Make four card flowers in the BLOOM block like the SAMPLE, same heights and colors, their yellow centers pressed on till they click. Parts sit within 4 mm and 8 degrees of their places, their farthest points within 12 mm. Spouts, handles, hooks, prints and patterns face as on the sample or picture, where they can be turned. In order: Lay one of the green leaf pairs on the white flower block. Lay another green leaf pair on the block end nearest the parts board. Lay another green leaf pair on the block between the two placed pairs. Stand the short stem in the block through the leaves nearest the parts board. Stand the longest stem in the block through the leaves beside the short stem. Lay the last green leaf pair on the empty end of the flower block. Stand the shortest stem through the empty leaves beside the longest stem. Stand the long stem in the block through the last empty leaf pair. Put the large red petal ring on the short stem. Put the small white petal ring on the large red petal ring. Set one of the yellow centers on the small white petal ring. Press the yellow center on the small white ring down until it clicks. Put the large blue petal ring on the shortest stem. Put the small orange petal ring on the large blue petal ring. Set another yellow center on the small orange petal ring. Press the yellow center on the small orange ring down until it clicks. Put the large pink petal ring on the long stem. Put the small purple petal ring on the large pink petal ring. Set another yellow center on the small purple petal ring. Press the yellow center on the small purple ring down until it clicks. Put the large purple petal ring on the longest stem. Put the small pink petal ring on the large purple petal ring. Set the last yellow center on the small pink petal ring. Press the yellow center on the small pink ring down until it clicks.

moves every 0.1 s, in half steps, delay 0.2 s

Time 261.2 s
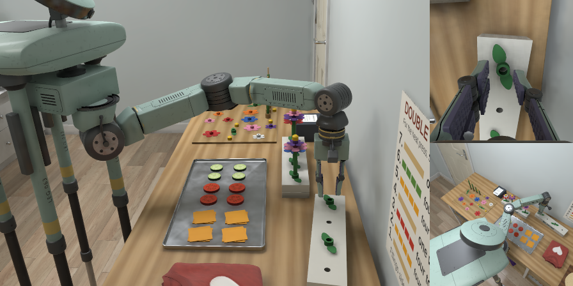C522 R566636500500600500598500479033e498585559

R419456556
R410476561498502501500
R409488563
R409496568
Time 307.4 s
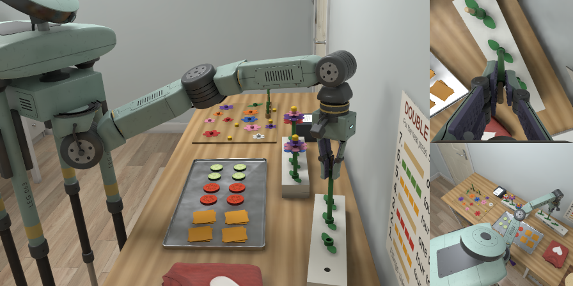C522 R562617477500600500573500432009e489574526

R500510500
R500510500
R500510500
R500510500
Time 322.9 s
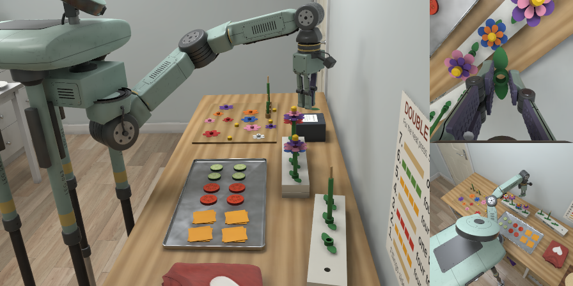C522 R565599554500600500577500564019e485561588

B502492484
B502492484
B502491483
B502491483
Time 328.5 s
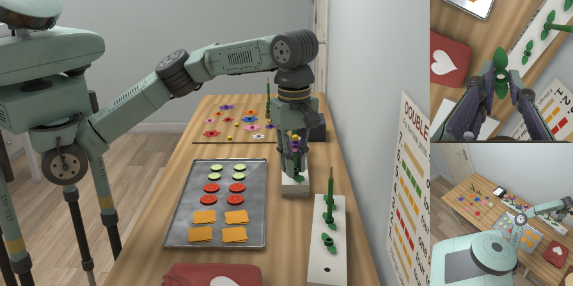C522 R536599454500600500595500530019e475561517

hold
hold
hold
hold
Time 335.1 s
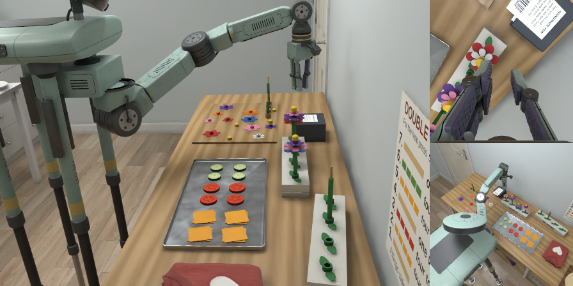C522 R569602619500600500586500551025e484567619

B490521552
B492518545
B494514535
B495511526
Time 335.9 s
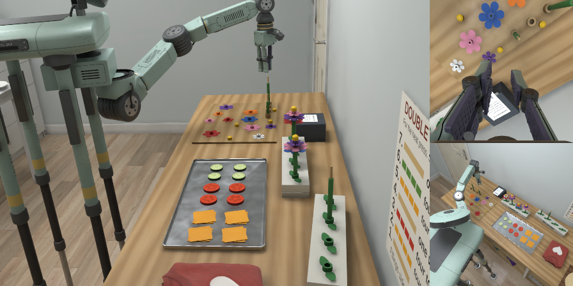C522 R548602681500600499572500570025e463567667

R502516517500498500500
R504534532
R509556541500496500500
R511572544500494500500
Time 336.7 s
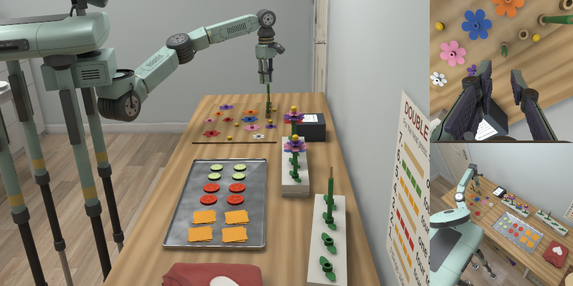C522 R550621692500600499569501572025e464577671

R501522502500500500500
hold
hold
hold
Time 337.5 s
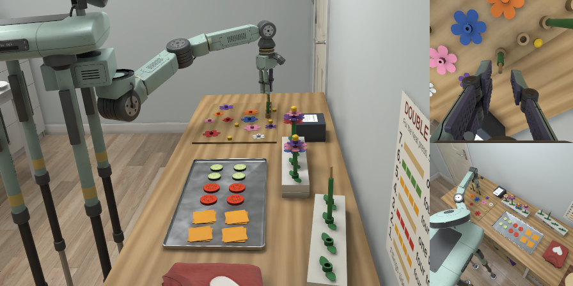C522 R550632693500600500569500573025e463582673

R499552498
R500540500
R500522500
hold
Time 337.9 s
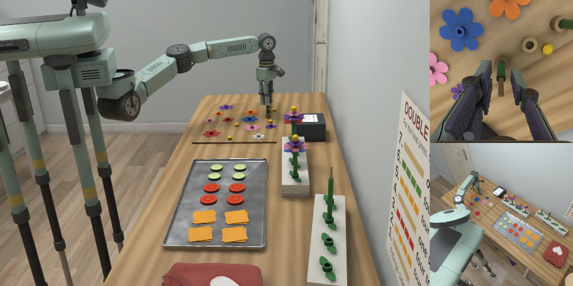C522 R550642693500600500569500573025e462586675

hold
R500498500500500500482
hold
hold
hold
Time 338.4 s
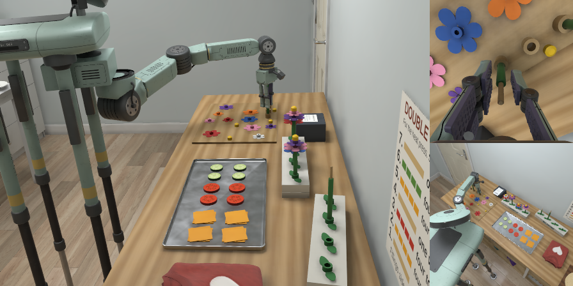C522 R550644693500600500569500573024e461587676

hold
hold
hold
R500500500500500500497
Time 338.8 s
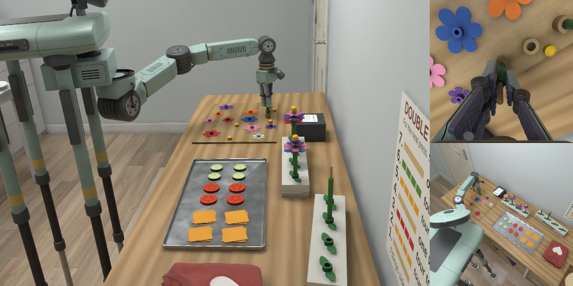C522 R550644693500600500569500573009e461587676

R500500500500500500497
R500500500500500500497
R500500500500500500497
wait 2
R500474500
R500444500
R500416500
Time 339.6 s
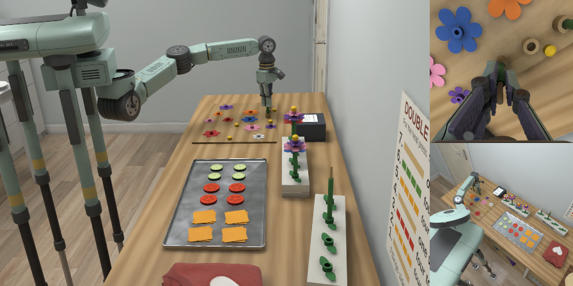C522 R550644693500600499569500573009e462587675

R500402500
R501398497
R500396491
R499398485
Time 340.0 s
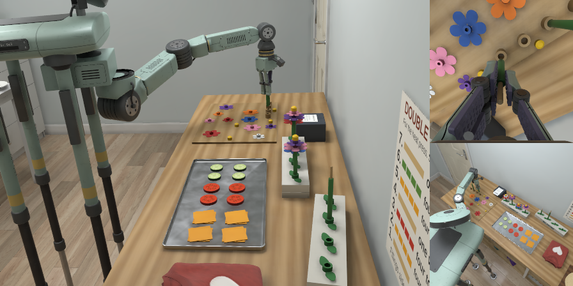C522 R550625693500600499569500573009e464578671

R499402478501502502500
R498408467501504502500
R499416460500506500500
R498438462
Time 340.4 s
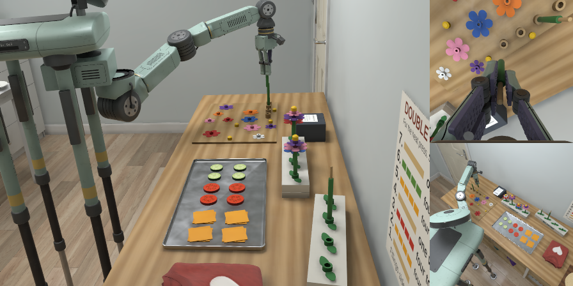C522 R550603689500600500569500572009e468569663

R499458469500502500500
R499480485
hold
R500500500
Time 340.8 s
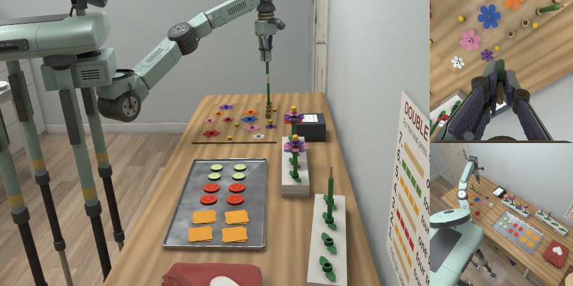C522 R550591682500600500571500570009e469564659

hold
hold
B501497494
B502493484
B504488473
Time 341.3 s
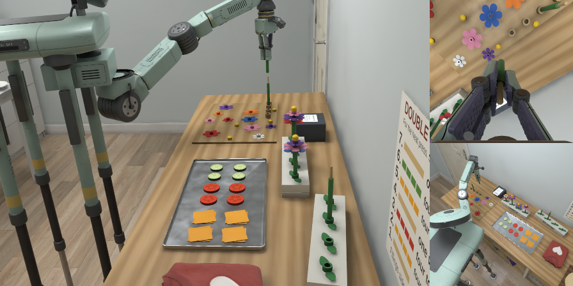C522 R550591682500600500571500570009e469564659

B506483462
B507478453
B507474444
B508471437
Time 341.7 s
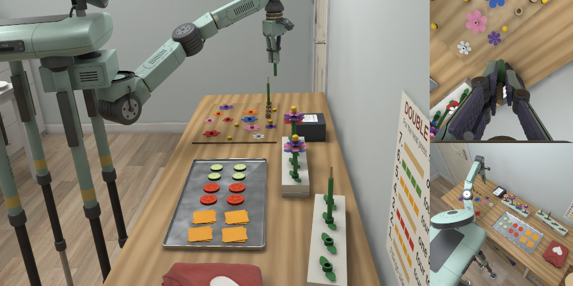C522 R559591658500600499577500563009e478564639

B509468429
B509466426
B510465424
B510465423
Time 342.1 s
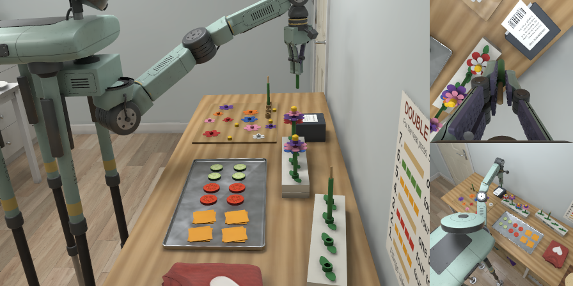C522 R570591613500600499587500550009e487564612

B509465424
B509466426
B509469432
B508471437
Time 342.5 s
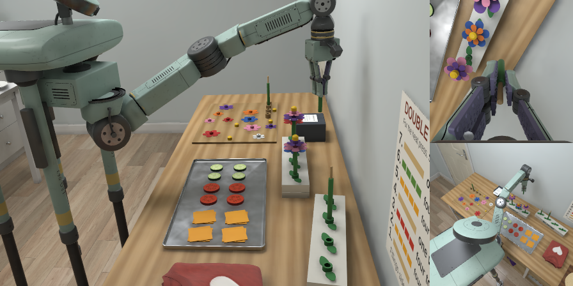C522 R573591541500600500597500526009e491564556

B507474443
B506479453
B505483461
B504488472
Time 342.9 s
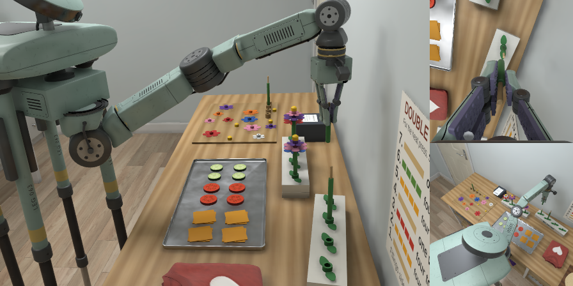C522 R563591491500600500600500508009e486564523

B503493484
hold
hold
hold
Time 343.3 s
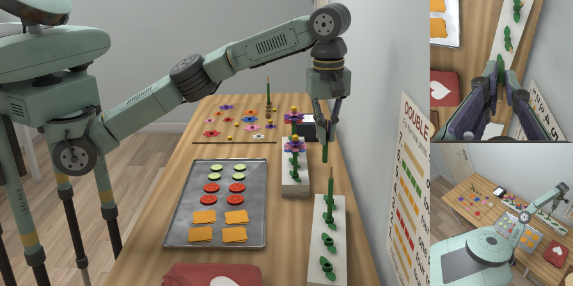C522 R557591472500600500600500501009e484564512

hold
hold
hold
R505518484500502500500
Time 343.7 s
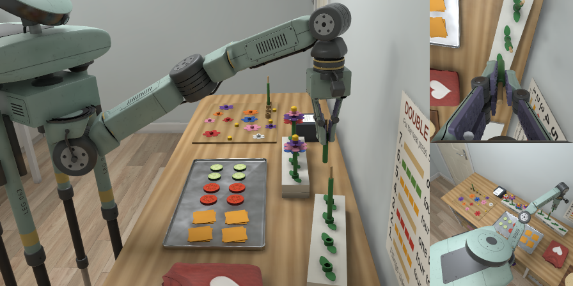C522 R557591473500600500600500501009e484564513

R511538466500504500500
R515562456500506500500
R514576458500506500500
R510586465
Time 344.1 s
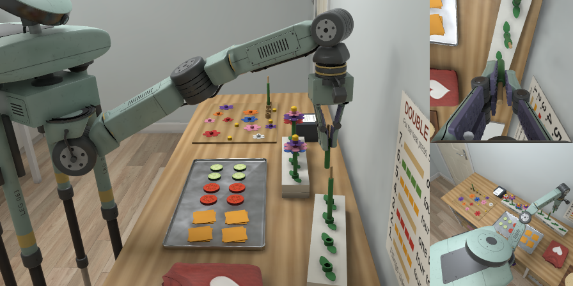C522 R559596468500600500600500499009e486568510

R507590476500504500500
R504590486
R502586492
R501568497
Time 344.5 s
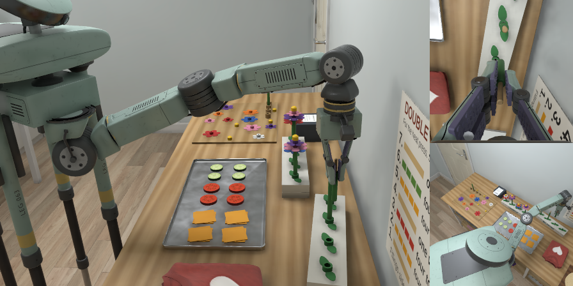C522 R561612462499600500600500496009e488574510

R500548500
R500522500
hold
hold
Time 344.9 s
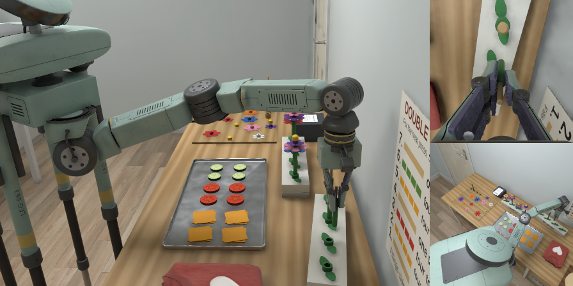C522 R561628461500600500600500495009e490581515

R500500500
hold
hold
R501500502
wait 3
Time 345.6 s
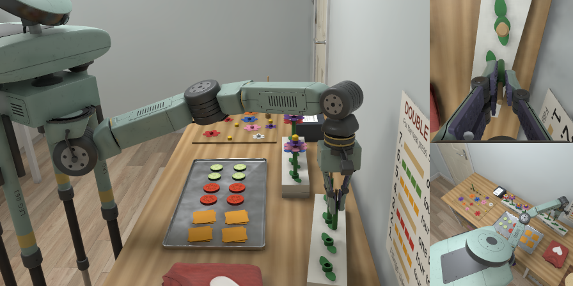C522 R561628461500600500600500495009e490581515

R487502484
R477506470
R477510470
R483514477
R492512489500498500500
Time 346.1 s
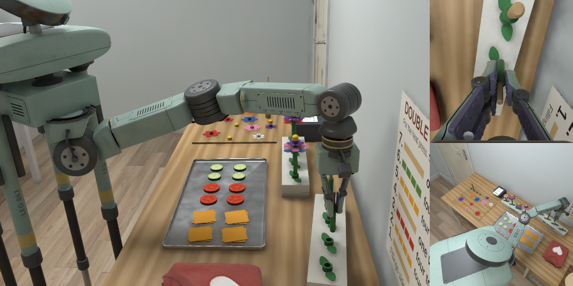C522 R558629457500600500600500495009e490581515

hold
hold
hold
hold
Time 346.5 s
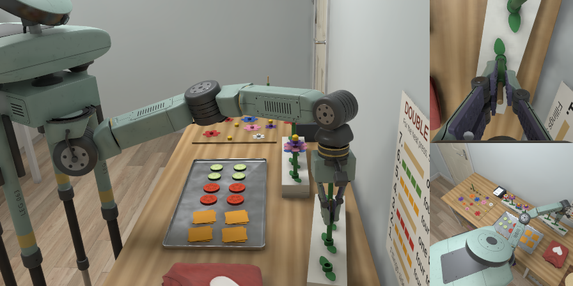C522 R557631455500600500600500496009e491581515

R497500499
R497504499
R500508500
R500512500
R500512500
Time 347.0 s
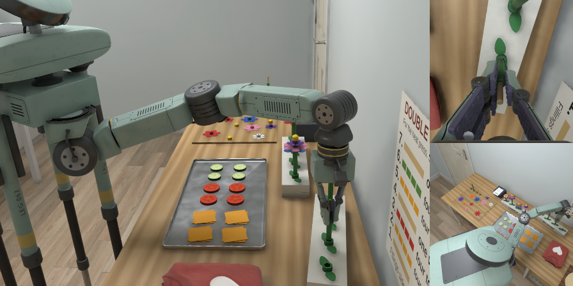C522 R556632455500600500600500496009e491582516

R498510501
R498510501
R500510500
R500512500
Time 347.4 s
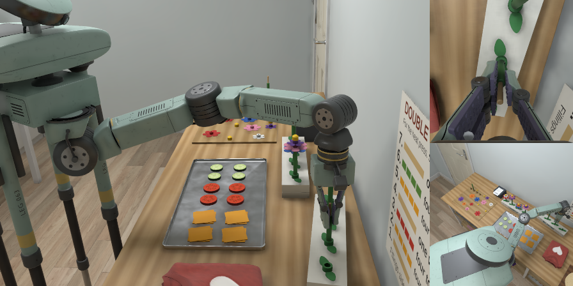C522 R556634455500600500600500496009e491583516

R500512500
R500512500
R500510500
R500510500
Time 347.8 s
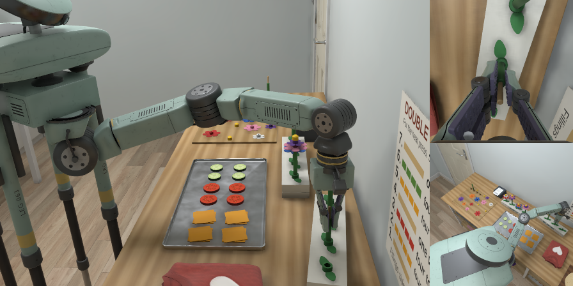C522 R556636455500600500600500496009e491584517

R500512500
R500512500
R500510500
R500510500
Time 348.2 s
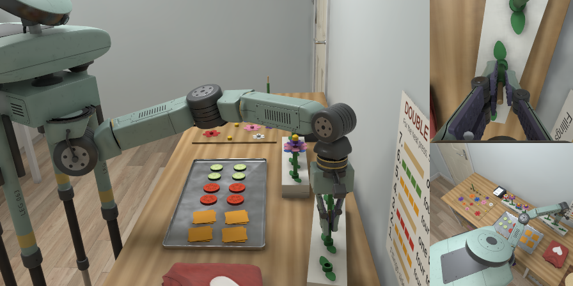C522 R556639455500600500600500496009e491585517

R500508500
hold
R500502500500502500514
R500500500
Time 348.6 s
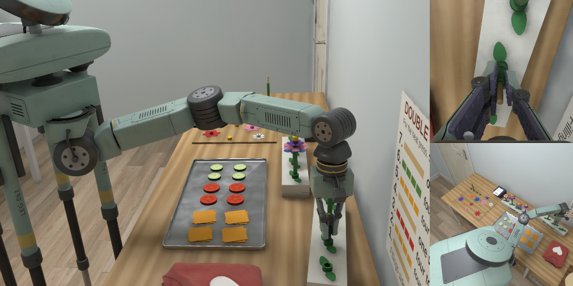C522 R556641455500600500600500496009e491586517

hold
hold
hold
hold
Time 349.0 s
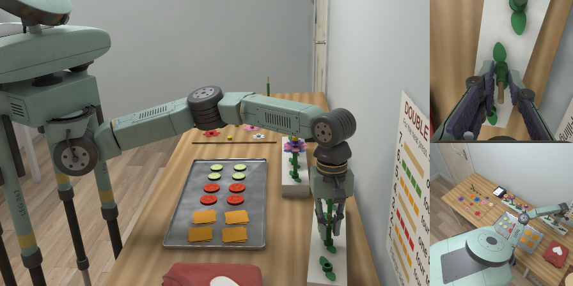C522 R556641455500600500600500495022e491586517

hold
hold
hold
hold
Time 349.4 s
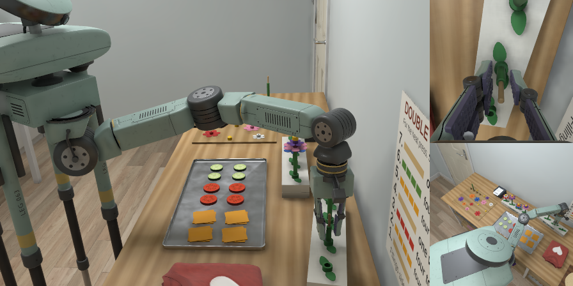C522 R556641455500600500600500495023e491586517

hold
hold
hold
hold
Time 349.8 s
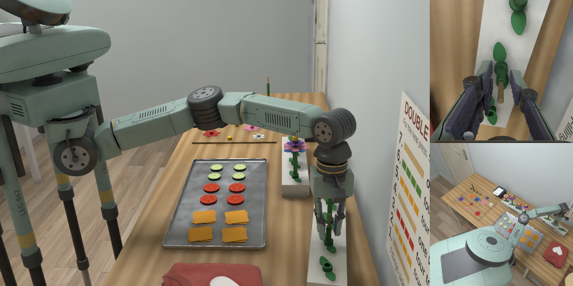C522 R556641455500600500600500495023e491586517

R500472500
R500442500
R496414502
R495400503
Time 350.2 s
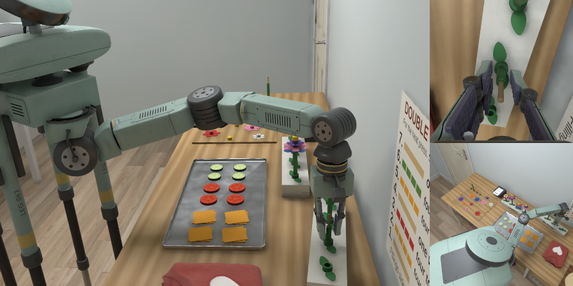C522 R556637455500600500600500495023e491583517

R488394511500502500500
R478396519500504500500
R468406529500508500500
R459420534500512500500
